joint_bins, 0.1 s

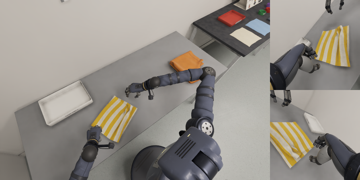R joints 111 66 -118 120 78 -29 23, 519 -185 952, 16 18 -97, 75 61 24, 41, tips 15 19 124, 21 75 125, 4 75 125, -12 75 121, -28 77 109. L joints 75 62 -73 130 63 -60 35, 472 149 945, 9 -7 -99, -80 58 -12, 26, tips 15 -27 125, 21 -67 125, 4 -68 125, -13 -68 122, -27 -70 109. Torso joints 628. Base. Camera 177 139 1817, 36 -37 -86, -72 -69 0

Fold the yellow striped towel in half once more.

125 131 128 124 150 136 100 110 128 128 128 128 128 128 128 128 128 128 128 128 128 128 128 126 126 127 132 122 126 134 69 128 128 128 128 128 128 128 128 128 128 128 128 128 128 128 128 128 128 128
